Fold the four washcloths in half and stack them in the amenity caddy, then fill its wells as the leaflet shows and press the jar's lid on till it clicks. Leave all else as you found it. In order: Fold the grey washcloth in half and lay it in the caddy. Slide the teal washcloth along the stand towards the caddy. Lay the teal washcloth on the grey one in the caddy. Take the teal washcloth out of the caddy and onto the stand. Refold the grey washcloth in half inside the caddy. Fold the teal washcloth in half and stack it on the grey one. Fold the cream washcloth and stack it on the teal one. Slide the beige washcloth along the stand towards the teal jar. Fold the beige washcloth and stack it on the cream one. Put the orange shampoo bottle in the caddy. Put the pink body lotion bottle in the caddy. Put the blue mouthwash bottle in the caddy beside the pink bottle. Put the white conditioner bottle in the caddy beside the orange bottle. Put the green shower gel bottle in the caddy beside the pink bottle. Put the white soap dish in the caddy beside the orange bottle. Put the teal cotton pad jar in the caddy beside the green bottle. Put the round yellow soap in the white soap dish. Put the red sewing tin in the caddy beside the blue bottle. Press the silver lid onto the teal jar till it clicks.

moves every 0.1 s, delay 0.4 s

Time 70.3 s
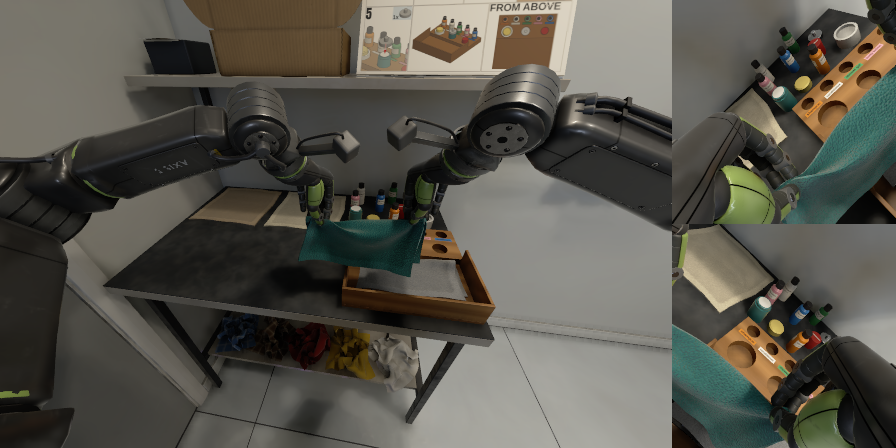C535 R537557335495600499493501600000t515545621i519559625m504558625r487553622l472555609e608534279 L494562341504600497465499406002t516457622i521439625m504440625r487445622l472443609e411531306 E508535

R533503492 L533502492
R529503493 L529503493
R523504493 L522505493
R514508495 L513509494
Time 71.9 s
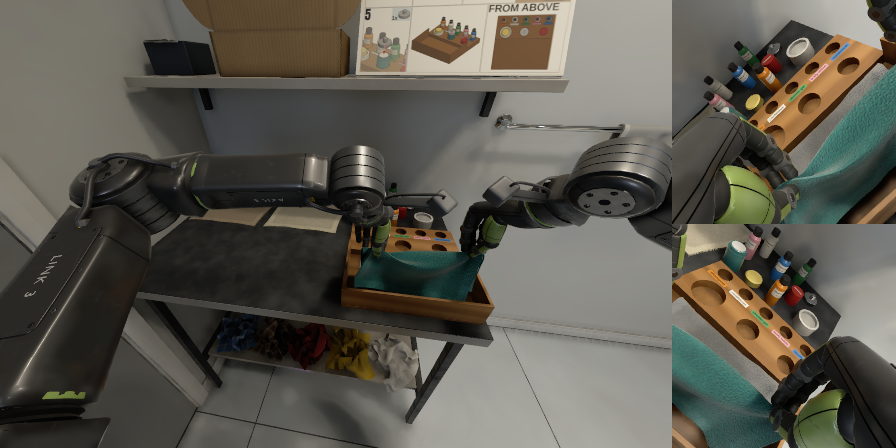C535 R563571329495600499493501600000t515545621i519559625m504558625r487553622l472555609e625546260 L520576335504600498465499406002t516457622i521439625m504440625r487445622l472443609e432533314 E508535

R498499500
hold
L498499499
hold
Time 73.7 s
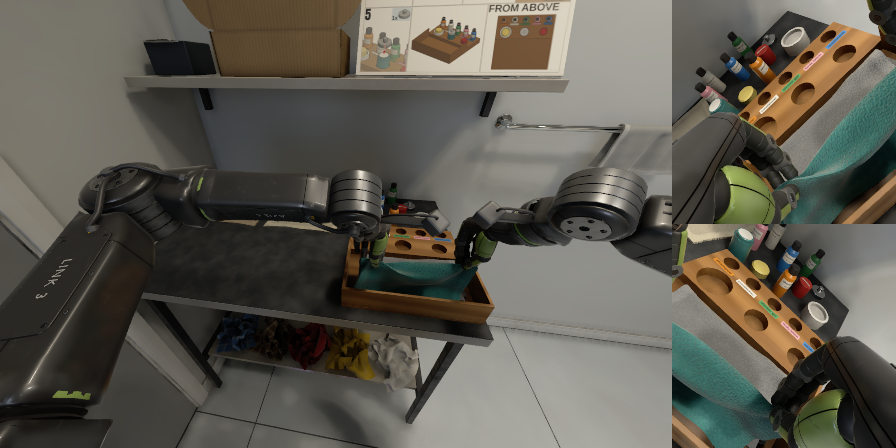C535 R563580329495600499493501600000t515544622i519559625m504558625r487553622l472555609e626548259 L520585335504600497466499406002t516457622i521439625m504440625r487445622l472443609e431537315 E508535

R500507512 L499506510
R501508512 L500506510
R500508511 L500506511
R500508511500500499500 L500506510
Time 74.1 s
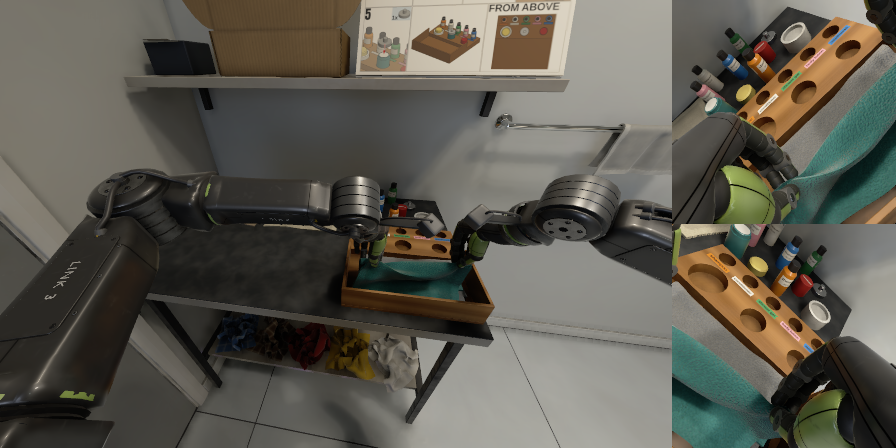C535 R563584335495600499493501600000t515544622i519559625m504558625r487553622l472555609e624550261 L520588339504600497466499406002t516457622i521439625m504440625r487445622l472443609e432540316 E508535

R500508511 L500506510
R501508511 L500506510
R501509511 L500506509
R500509510 L500506508
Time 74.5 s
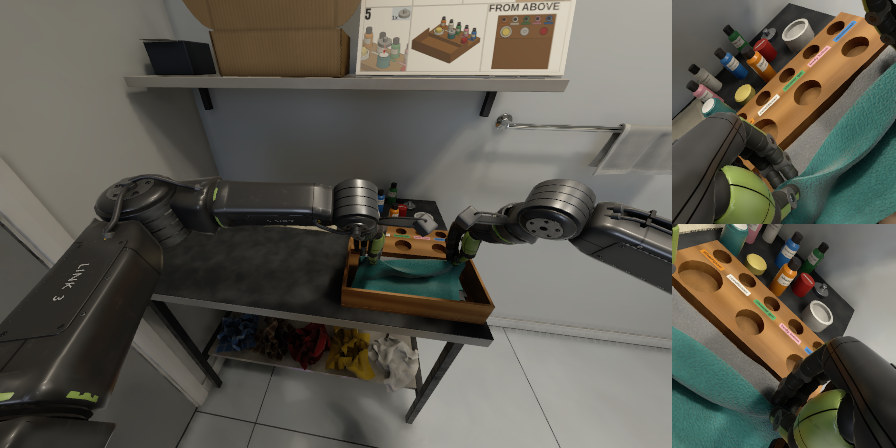C535 R564588340495600498493501600000t515544622i519559625m504558625r487553622l472555609e623552264 L520591344503600497466499406002t516457622i521439625m504440625r487445622l472443609e432542316 E508535

R500509510 L500506508
R500508509 L500506508
R500508507 L500505506
R500506505 L500503504
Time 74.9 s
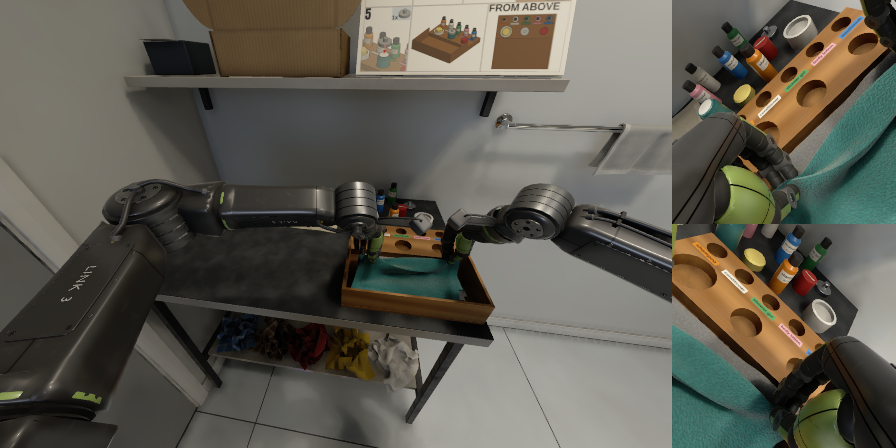C535 R564592345495600498493501600000t515544622i519559625m504558625r487553622l472555609e621553267 L521594348504600497466499406002t516457622i521439625m504440625r487445622l472443609e433544317 E508535

R500503503 L500501503
hold
hold
R499499499
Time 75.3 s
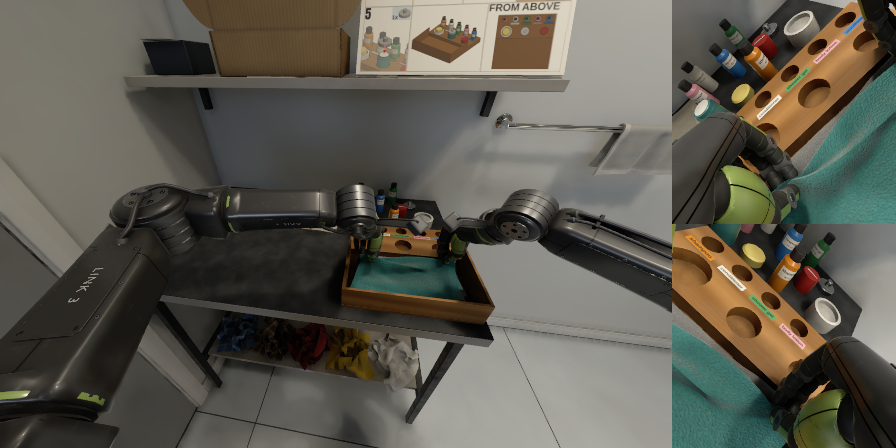C535 R565596349495600498493501600000t515544622i519559625m504558625r487553622l472555609e620555269 L521597351504600498466499406002t516457622i521439625m504440625r487445622l472443609e434545317 E508535

hold
Rt503521490i501483494
R499497500t502510495i501491496m500498498r500506500l499506501 L499498500t501489495i500510496m500502498r500494501l499495501
R500496500t500489501i501506499m500510500r500514500l498515501 L499497500t499510501i500495499m500491500r500489500l499487501
Rt499473503i500516500m500519501r500519500l499521500 L499496500t499525503i500485500m500487500r500478500l500482501
R499498500t499470503i500519501m500518501r500519500l501518499 Lt499528502i500483500m500485500r500483499l500486500
Rt499479502i500514501l502510499 Lm500489501r500488500l501490499
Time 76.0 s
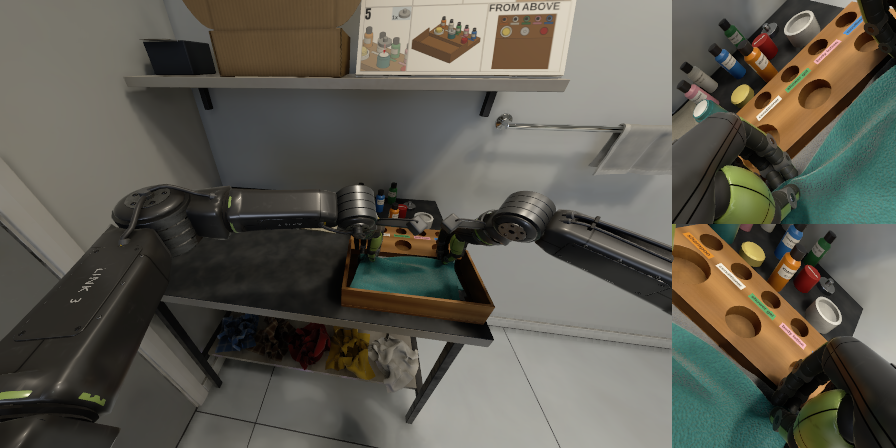C535 R565596349495600498493501600000t516544622i520559625m504558625r487553622l472555609e620555269 L521597351504600498466499406002t516457622i521439625m504440625r487445622l472443609e434546317 E508535

Rt500492500i500505500l501505499 Lt500508500i500495500m500494500l501494499
Rt500499500 Lt500501500m500498500r500498500
R499498499r500501500
R499494499 L499495499i500501500l500499500
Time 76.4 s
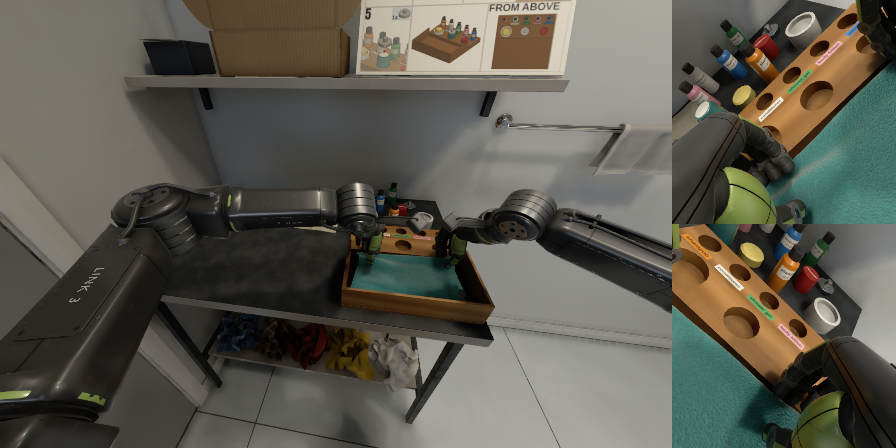C535 R565596349495600499493501600041t515520624i521575626m504576625r487574622l471577609e620555269 L521596352504600498466499406040t515480624i521425625m504426625r487425622l472425610e434545317 E508535

R499489499 L499490499
R499483499 L499483499
R499478499 L499478499
R499475499e498488502 L499475499
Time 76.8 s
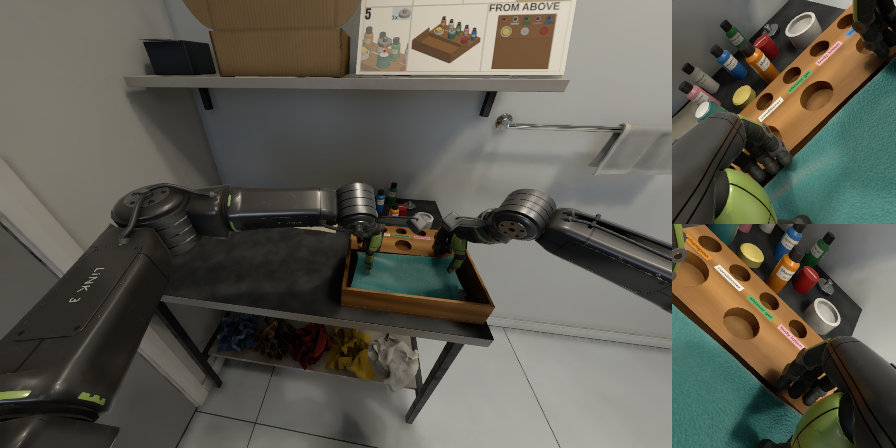C535 R565595349495600498493501600046t515516624i521577625m504578625r487578622l472580609e620555269 L521596352504600498466499406047t515484624i521422625m504422625r487422622l473421609e434545317 E508535

R499475499e497487503 L499475499
R499478499 L499478499
R499483500 L499484499e500489498
R499491500 L499491499
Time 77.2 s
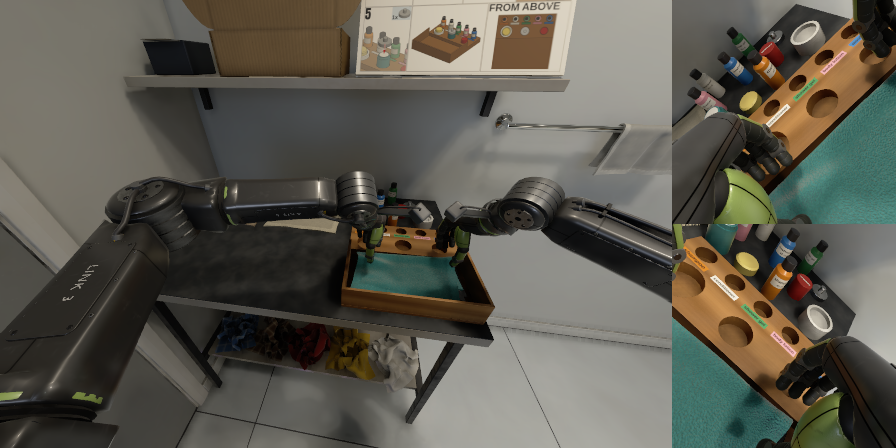C535 R565588349495600499493501600046t515516624i521577625m504578625r487578622l472580609e620551269 L521589352504600498466499406046t515484624i521423625m504422625r487422622l473420609e434541316 E508535

L499496499
hold
hold
R500498491 L497499493
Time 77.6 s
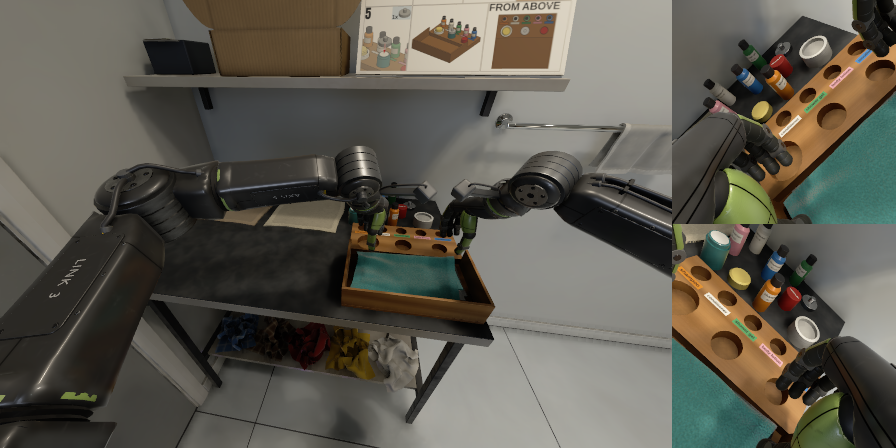C535 R565580349496600499493501600046t515516624i521577625m504578625r487578622l472580609e619548270 L521581352504600498466499406046t515484624i521423625m504422625r487422622l473420609e434537316 E508535

R500498483 L495499486
R501498475 L493499479
R502498469 L492499474
R502499467 L490499472
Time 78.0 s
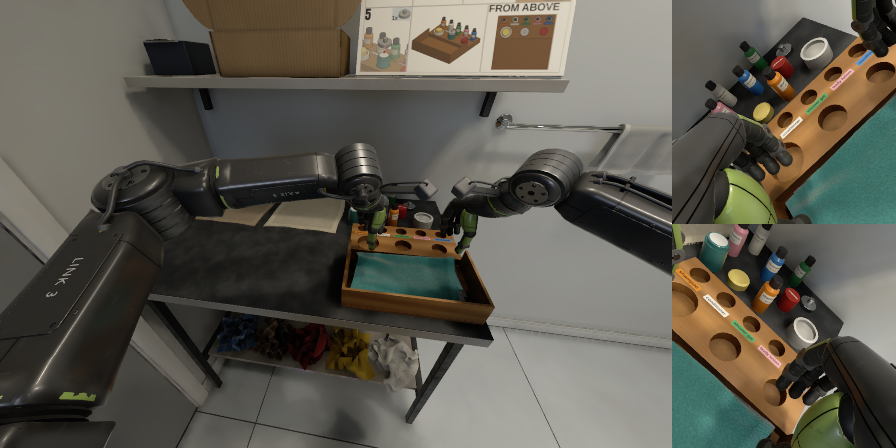C535 R565580348496600498493501600046t515516624i521577625m504578625r487578622l472580609e619548269 L521581351503600498466499406046t515484624i521423625m504422625r487422622l473420609e434537315 E508535

R502499468 L491499474
R501499476 L493499480
R500499485 L495499488
R499499493 L498500494
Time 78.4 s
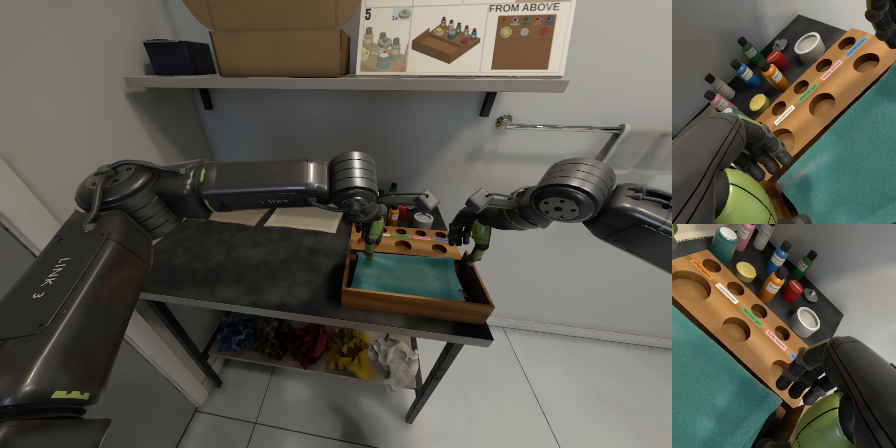C535 R566580336496600499493501600046t515516624i521577625m504578625r487578622l472580609e624549261 L518581341504600498466499406046t515484624i521423625m504422625r487422622l473420609e430536315 E508535

L499500498
L499499499
hold
hold
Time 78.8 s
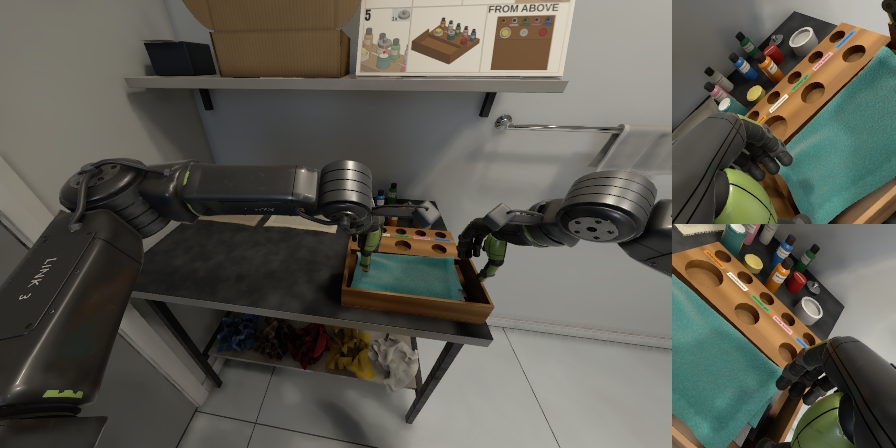C535 R567580329496600499493501600046t515516624i521577625m504578625r487578622l472580609e627549256 L516581335504600498466499406046t515484624i521423625m504422625r487422622l473420609e428535314 E508535

hold
R498500505 L501501505
R496502512501500500500 L504503511501500500500
R495506518 L506506516
R494508521501500500500 L506508518501500499500
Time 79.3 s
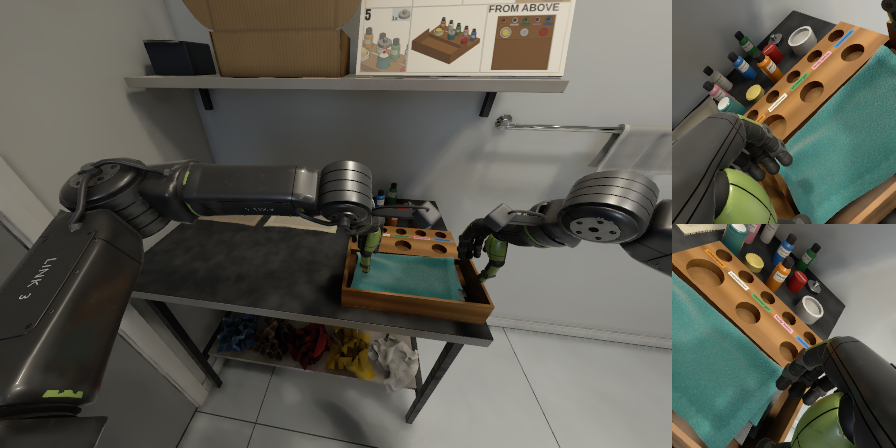C535 R567580329496600498493501600046t515516624i521577625m504578625r487578622l472580609e627549256 L516581335504600498466499406046t515484624i521423625m504422625r487422622l473420609e428535314 E508535

R494510519 L505510517
R495512517e495502510 L505512515
R497514514501500500500 L503513513
R498515512 L502515512
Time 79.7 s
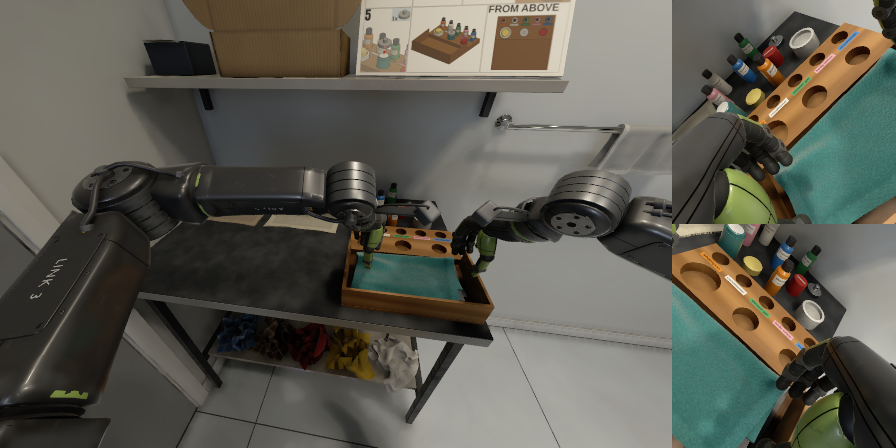C535 R565583336495600499493500600046t515516624i521577625m504578625r487578622l472580609e624550261 L519584341504600498466500406046t515484624i521423625m504422625r487422622l473420609e430537315 E508535

R499518510 L501518510
R500521507 L500521508
R501519504 L500519504
R499516500 L500516501
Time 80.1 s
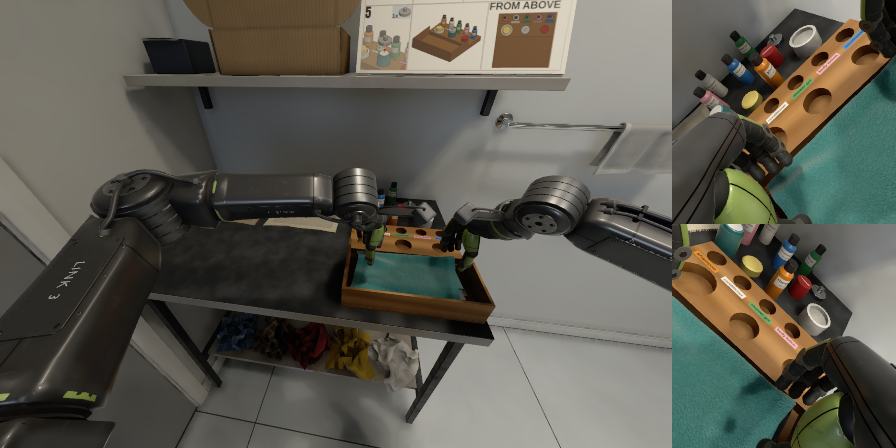C535 R564588343495600500493500600046t515516624i521577625m504578625r487578622l472580609e622551265 L521589348504600499466500406046t515484624i521423625m504422625r487422622l473420609e433541316 E508535

R499511499 L499511499
R499506499 L498507499
R500503499 L499504499
R499503499 L499502499
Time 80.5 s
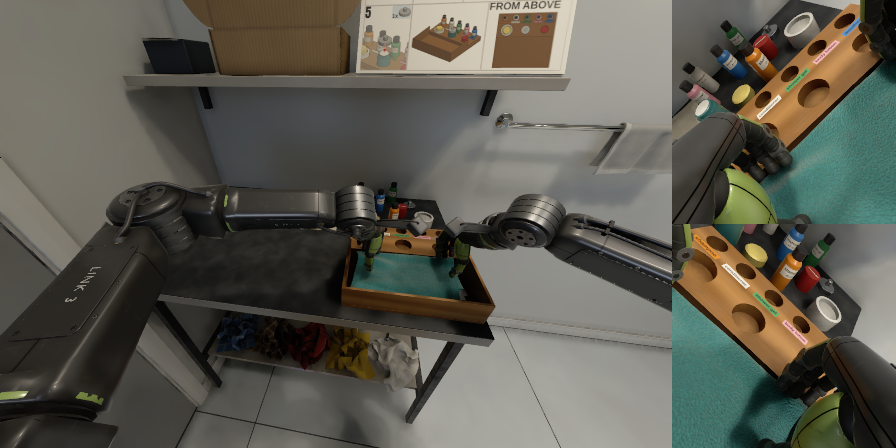C535 R564597345495600500493500600046t515516624i521577625m504578625r487578622l472580609e622555266 L521598350504600499466500406046t515484624i521423625m504422625r487422622l473420609e433545317 E508535

hold
hold
Rm501499500
hold
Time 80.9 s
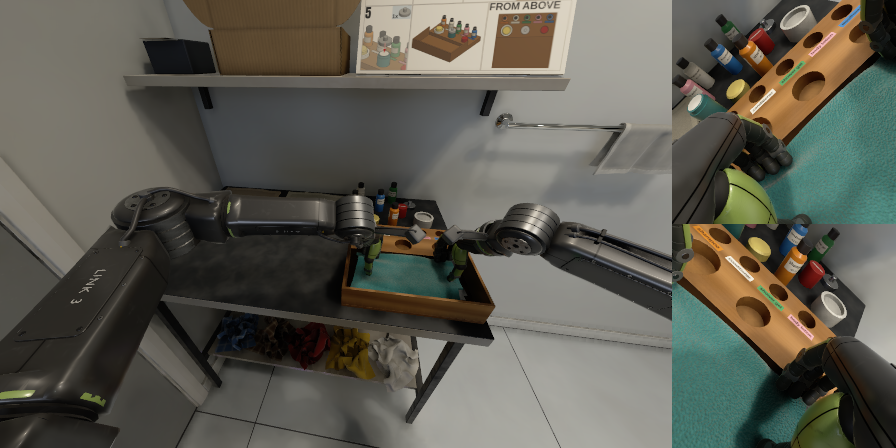C535 R564599345495600500493499600047t515516624i521577625m504578625r487578622l472580609e622556266 L521600350504600499466500406046t515484624i521423625m504422625r487422622l473420609e433547317 E508535

Rt500501500 L499500500
R499500499501500500500 L499500500501500499500t499500501
R499500499502500500500r500499499 L499501499502500499500
Lm500501501
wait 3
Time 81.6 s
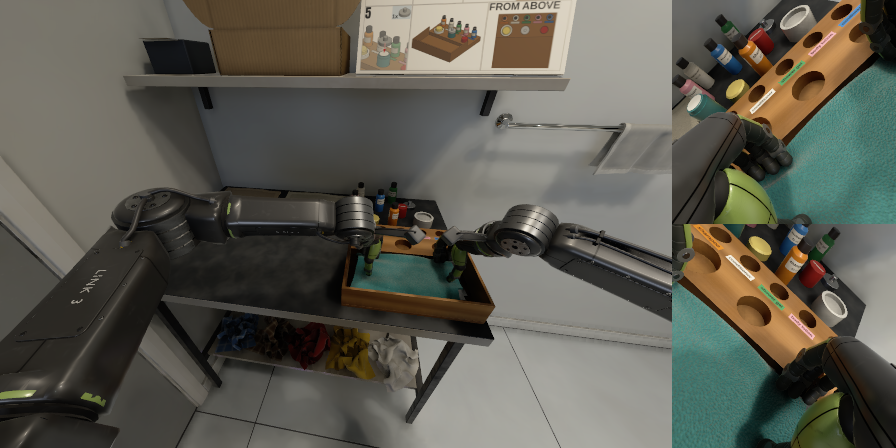C535 R564599345495600501493498600046t515516624i521577625m504577625r487578622l472580609e622556266 L521600350505600500466502406046t515484624i521423625m504422625r487422622l473420609e433547317 E508535

Rr500497500l501496500 Lt500498499m500502499r500505500l500505500
Rt501511499i500495500m500497500r500495501l501494500 Lt500492499i500503500m500503499r500507500l500507500
Rt502521496i500489499m500495499 Lt501486498i500506500m500504499
Rt502528492i500485497m500492498r500496500 Lt501481496i500509499m500505499
Rt502522493i500487497m500492498r500495500l500496500 Lt501481495i499510498m500507499r500503500l500502500
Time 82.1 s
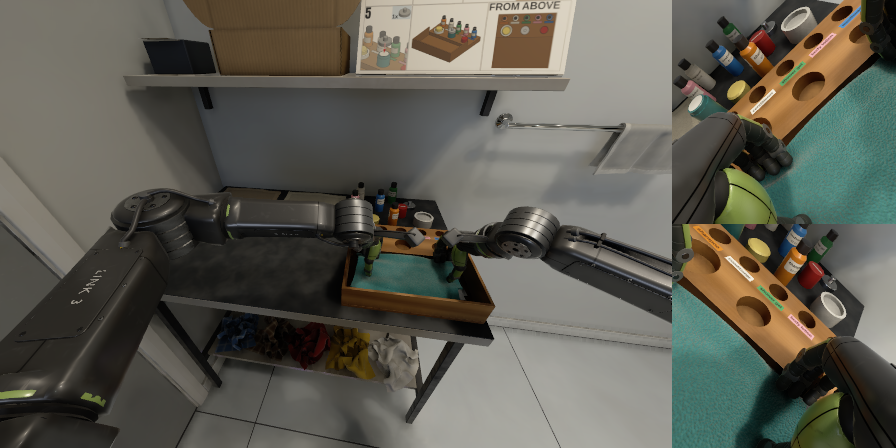C535 R564599345495600502493498600046t515516624i521577625m504577625r487577621l472579609e622557266 L521601350505600501466502406045t515483625i521423625m504423626r487423622l472421609e433547317 E508535

Rt500509498i500493499r500494500l500495500 Lt501486496i499509498m500507499r500504500l500504500
Rt500503500m500496500r500495500l500495500 Lm500506499r500505500l500504500
Rt500502500m500496500r500495500l500496500 Lt500498501i500504500m500504500r500505500l500505500
Rt500505499i500494499m500495500r500496500l500496500 Lt500499501i500504500m500504500r500504500l500504500
